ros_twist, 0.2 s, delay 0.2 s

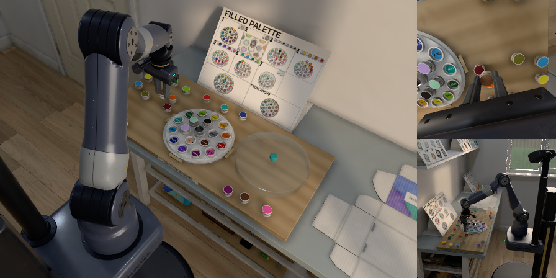R 495 193 96, 1 1 -100, 0 100 1, 26. Base. Camera -134 -400 867, 55 34 -76, 58 -81 6

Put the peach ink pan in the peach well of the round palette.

twist: {linear: {x: -0.094, y: -0.223, z: -0.002}, angular: {x: 0.00, y: 0.00, z: 0.00}}
gripper: {position: 0.000}
cmd_vel: {linear: {x: 0.000, y: 0.000}, angular: {z: 0.00}}
